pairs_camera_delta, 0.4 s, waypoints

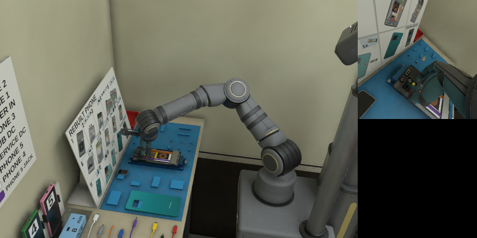R -128 126 1368, -17 88 45, 16 -42 89, 7, tips 15 25 90, 15 51 91, 5 36 62. Base. Camera 928, 3 -82 -57

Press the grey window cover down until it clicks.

position x=+0 y=+8 z=+5 rotation rx=+0.5 ry=-0.9 rz=-0.4 grip=-1 thumb thumb_x=+0 thumb_y=+1 thumb_z=+0 index index_x=+0 index_y=+1 index_z=+0 middle middle_x=+0 middle_y=+0 middle_z=+1 | base forward=+0 left=+0 turn_left=+0.0
